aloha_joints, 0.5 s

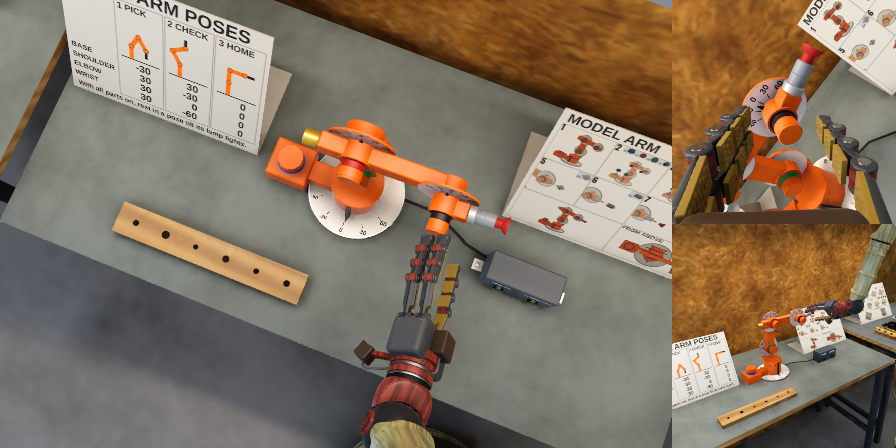R joints -45 14 38 113 49 -56 41, 573 299 362, 92 3 -40, -30 -61 -74, 64. Torso joints 408. Base. Camera 399 403 1417, 16 6 -99, 37 -93 0
[-0.787, 0.238, 0.668, 1.970, 0.854, -0.981, 0.719, 0.48, 0.408, 0.000, 0.000, 0.000]

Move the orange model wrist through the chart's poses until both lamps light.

[-0.831, 0.439, 0.837, 1.765, 0.794, -1.417, 1.049, 0.48, 0.408, 0.000, 0.000, 0.000]
